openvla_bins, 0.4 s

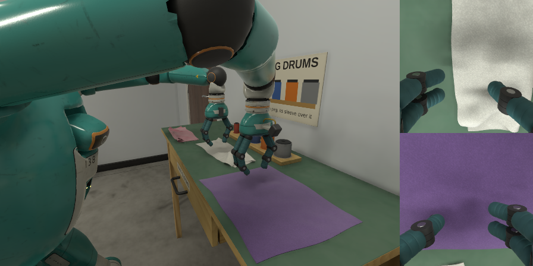R 148 88 507, 3 96 27, -94 12 -32, 46, tips 0 -32 146, 12 31 147, -12 31 147. L 67 28 726, 4 96 29, 94 -13 32, 45, tips 0 32 146, 12 -31 147, -12 -31 147. Base. Camera 1160, -5 -96 -28

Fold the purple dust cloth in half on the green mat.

128 128 128 128 128 128 93 128 128 128 128 128 128 128 128 128 128 128 128 128 128 128 92 128 128 128 128 128 128 128 128 128 128 80 128
